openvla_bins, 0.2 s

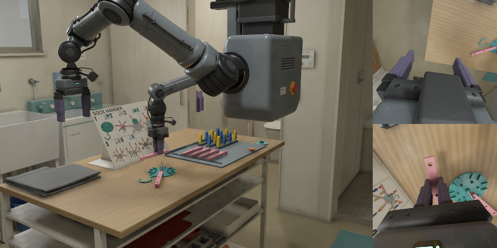R -132 131 1771, 1 98 20, 74 12 -66, 17. L -374 -28 1233, 1 98 20, 56 -17 81, 94. Base. Camera 542, -1 -98 -20

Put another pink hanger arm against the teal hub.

119 131 114 129 195 141 0 128 128 128 128 128 128 255 128 128 128
